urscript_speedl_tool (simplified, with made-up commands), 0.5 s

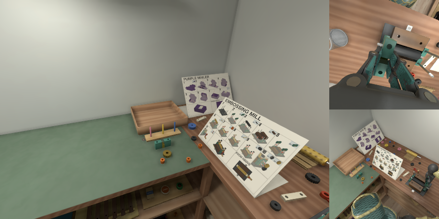R 611 404 64, -1 100 -1, -35 0 94, 22. Base. Camera 598, 0 47 88, 100 0 0

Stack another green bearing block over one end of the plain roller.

speedl(in_tool([-0.006, 0.007, 0.023, 0.07, 0.06, 0.01]), a=5)
rq_move(232)
set_base([0.000, 0.000, 0.000])
